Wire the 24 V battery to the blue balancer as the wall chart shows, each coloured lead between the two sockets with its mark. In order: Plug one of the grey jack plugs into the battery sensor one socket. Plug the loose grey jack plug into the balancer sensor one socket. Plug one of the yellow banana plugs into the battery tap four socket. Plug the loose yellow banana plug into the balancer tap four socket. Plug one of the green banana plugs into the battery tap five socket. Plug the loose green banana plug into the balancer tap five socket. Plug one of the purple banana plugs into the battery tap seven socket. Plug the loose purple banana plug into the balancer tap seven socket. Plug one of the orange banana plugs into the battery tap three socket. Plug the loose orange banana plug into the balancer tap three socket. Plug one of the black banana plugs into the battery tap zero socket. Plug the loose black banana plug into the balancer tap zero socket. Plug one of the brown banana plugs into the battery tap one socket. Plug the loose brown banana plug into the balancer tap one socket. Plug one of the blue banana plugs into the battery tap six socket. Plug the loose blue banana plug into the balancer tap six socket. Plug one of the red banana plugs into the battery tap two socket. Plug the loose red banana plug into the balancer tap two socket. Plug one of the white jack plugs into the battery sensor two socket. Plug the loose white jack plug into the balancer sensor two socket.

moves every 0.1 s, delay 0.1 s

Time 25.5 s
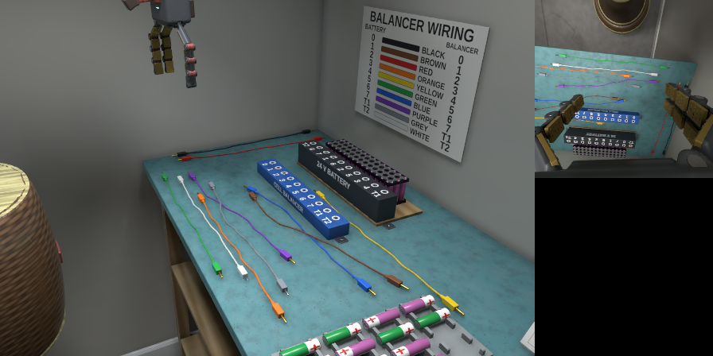C528 R454567490500600500447500585132e374449440

B511492463
B506496482
hold
hold
hold
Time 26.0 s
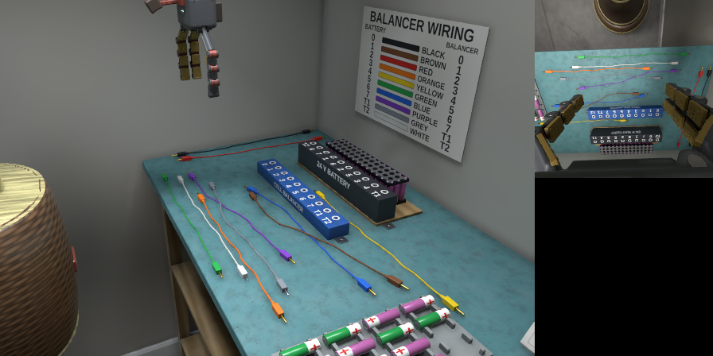C528 R466566476500600500457500591132e381448436

hold
hold
hold
hold
hold
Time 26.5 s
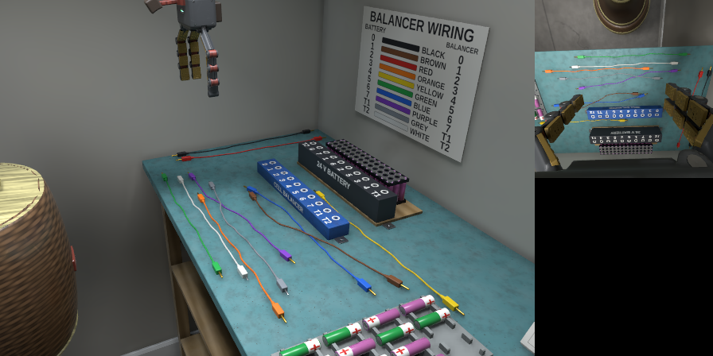C528 R466567477500600500457500590132e381449436

R511503504500500500460
R526508510500500500460
R541514517500500500460
R550517521
R554519523501500498460
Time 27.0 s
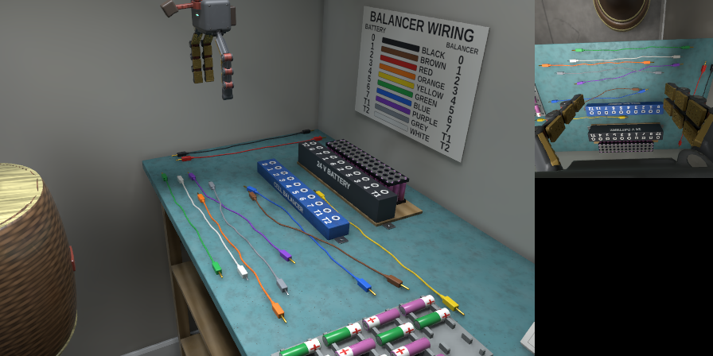C528 R478571482499600500457500590125e396454443

R555518523501500497460
R554518523502500497460
R554518524502500497460
R555519524501500497460
R556518524501501497460
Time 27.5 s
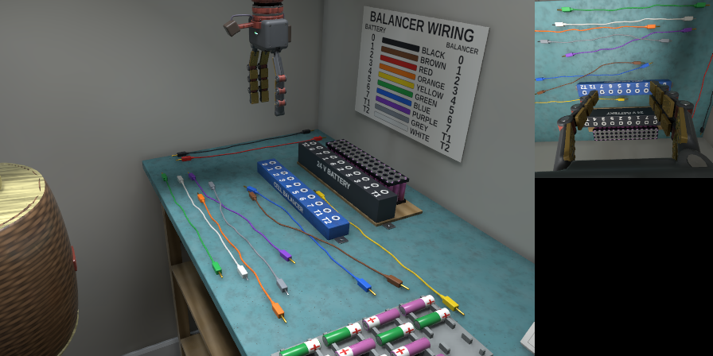C528 R503580493501600501457500591085e416465452

R556518525501501497460
R555518524502500497460
R550516521502500498467
R543513518501500498500
R532509514
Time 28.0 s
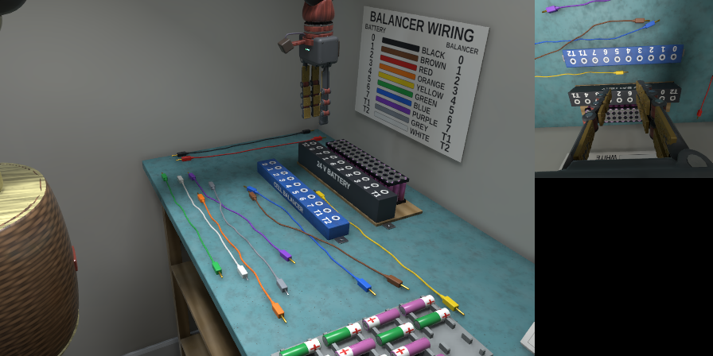C528 R532591506503600502458500591040e438487462

R522506510
R511501504
hold
hold
hold
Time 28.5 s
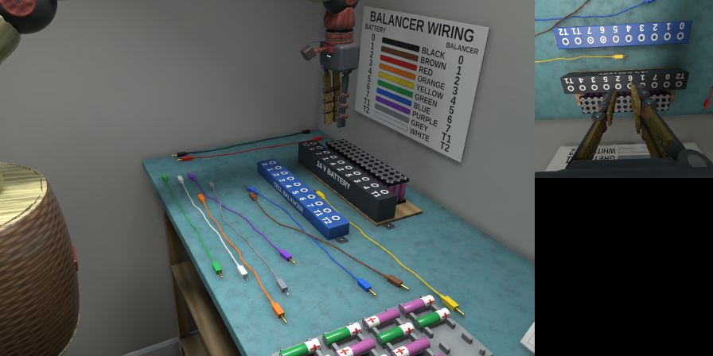C528 R542595511504600502458500591025e446499466

R500499499
hold
R492500499500499500500
R478501500501497499500
R461503501501491499500
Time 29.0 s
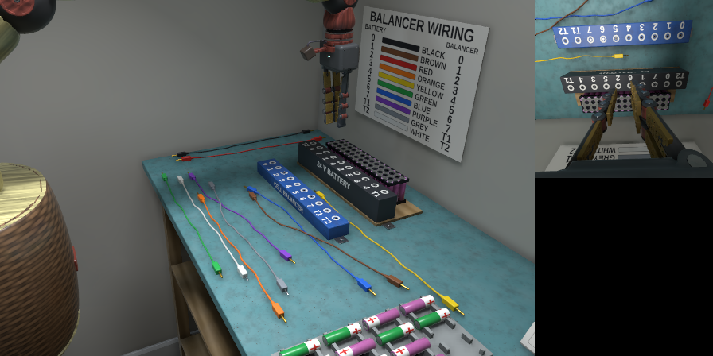C528 R541595511505600502457500590025e443495466

R448505500501482498500
R445507500501474498500
R449508500502470498500
R454508500502468499500
R457508499502467500500
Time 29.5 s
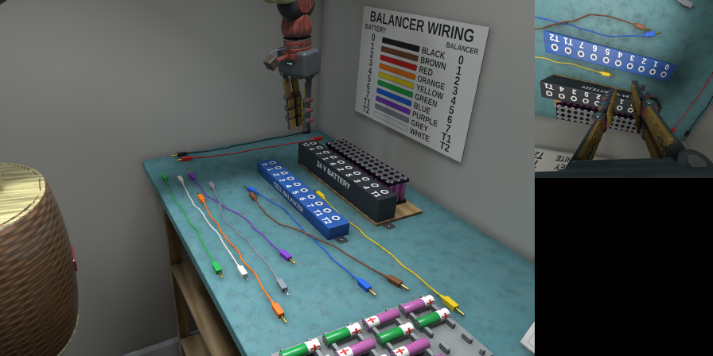C528 R518599512507600506430501572025e430481463

R456507500502467500500
R455506500502467500500
R455506500503467500500
R456506501503467500500
R456508501503467500500
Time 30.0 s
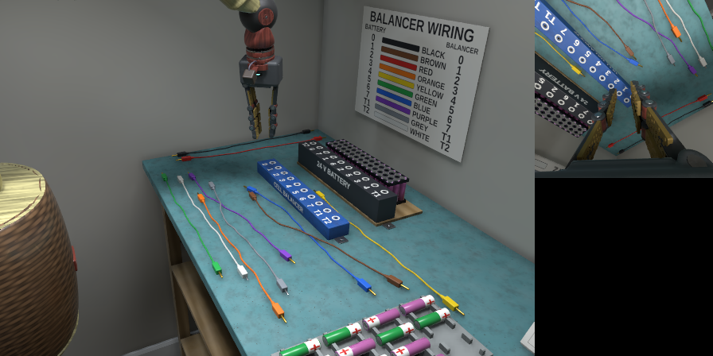C528 R493603512502599514401500515025e417472460

R455510502503467501500
R454513502502471501500
R454517502502478501500
R460518502502486501500
R470516500501493501500
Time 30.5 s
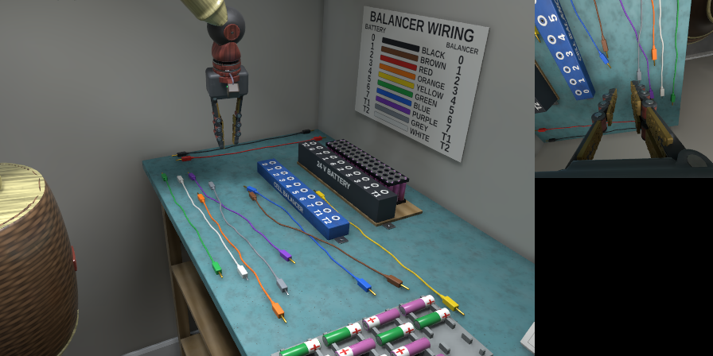C528 R470611514494598517405500467025e410470460

R482510500
R492504499
hold
hold
hold
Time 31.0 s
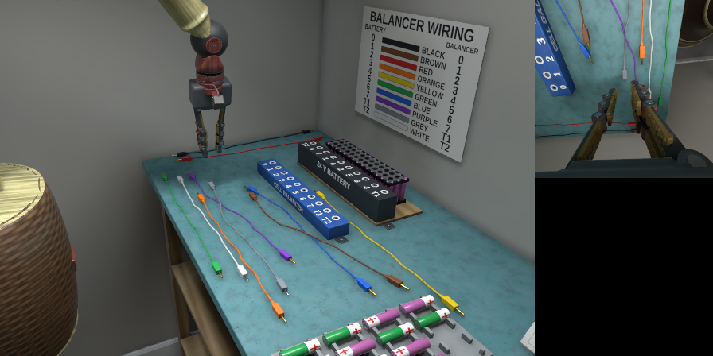C528 R464615514493598517407500464025e409470461

R499498499500499500500
R500498499
R500498498500500500500
R500498498
hold
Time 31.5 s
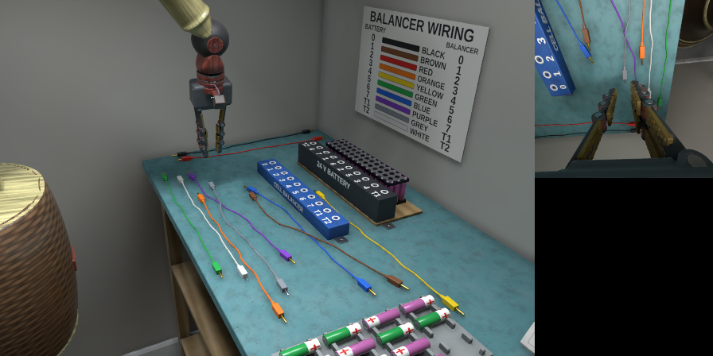C528 R464615514493598517407500464025e409470461

hold
R500513498500497500500
R501530497500494500500
R501548495500491500500
R502553496501490500500
R500544496501493500500
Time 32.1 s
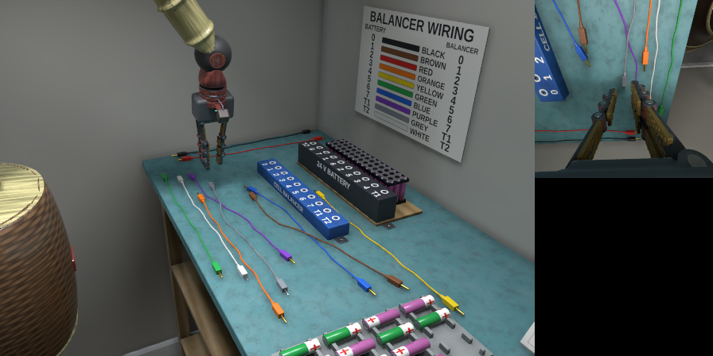C528 R465626514492598516410499457025e415476464

R499528497
R498513498
R498506498500500499475
hold
hold
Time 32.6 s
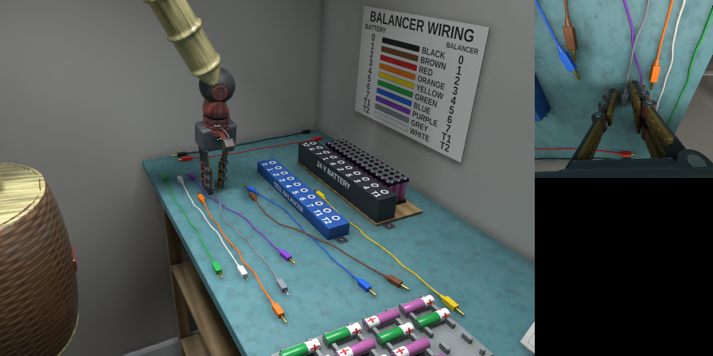C528 R465640513490598516413500451025e421485468

hold
hold
hold
hold
hold
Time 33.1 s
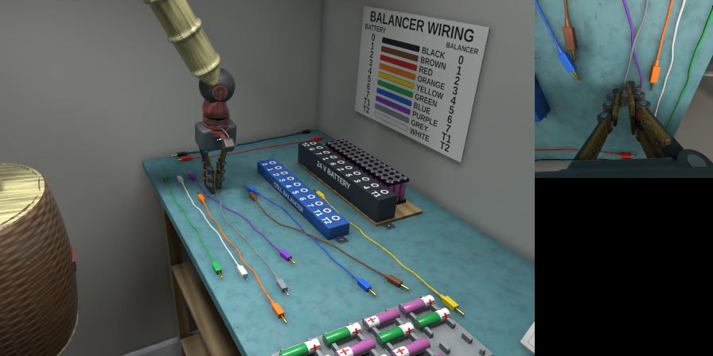C528 R465641513490598516413499451012e422486468

hold
hold
hold
hold
R500485499
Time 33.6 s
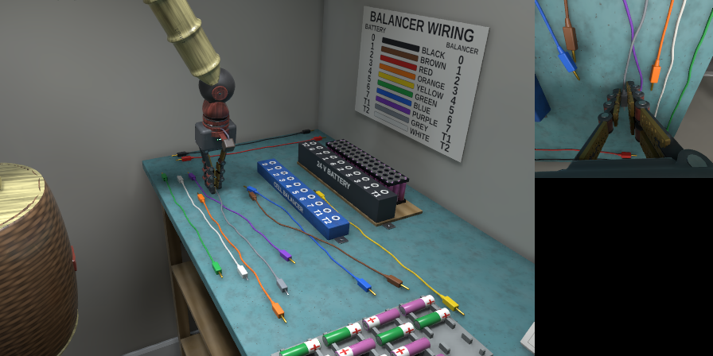C528 R465641513491598516413500451010e422486468

R502469499500500499500
R511453495498497498500
R520449490495494498500
R537457486491487495500
R549470484487481491500
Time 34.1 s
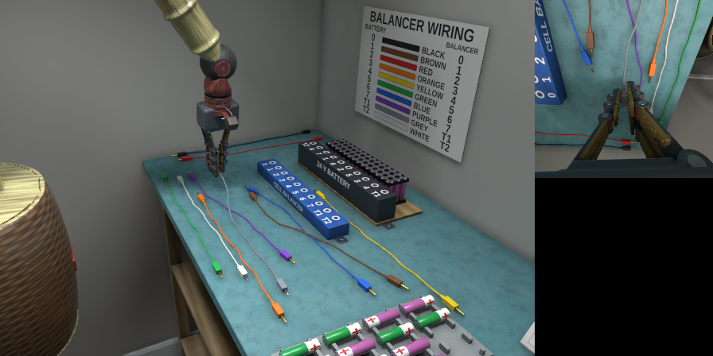C528 R469625511493599513415501448010e416477464

R551482484484478487500
R547486485483477484500
R542487485484477481500
R539487484485477479500
R538488484487478479500
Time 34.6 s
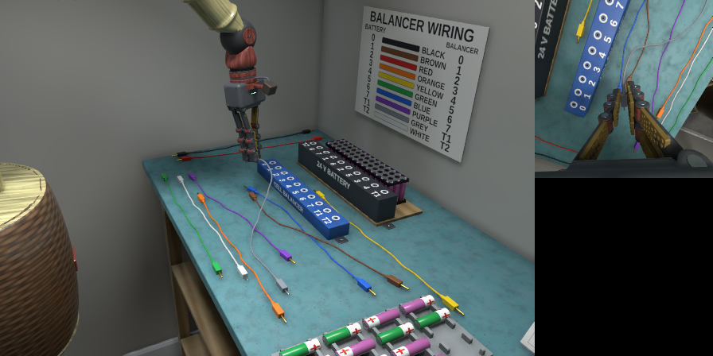C528 R493615504514598489439500420010e417477466

R537489485489479479500
R534490487491481480500
R530491488493483482500
R527492489495484483500
R525493488496485484500
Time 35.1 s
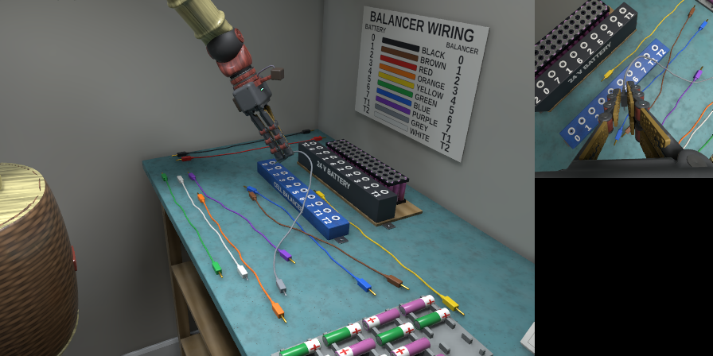C528 R512610497553583485473499404010e413478464

R524494488497486485500
R523493488498487485500
R523493489499488485500
R524494488499489484500
R526494487500491483500
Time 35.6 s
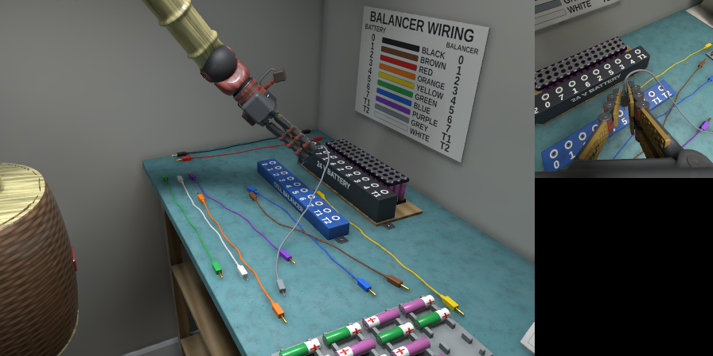C528 R525607492575566496495499400010e410487456

R530494485500493481500
R538492482501495477500
R546491479501497474500
R553492476501498475500
R555496476501499479500
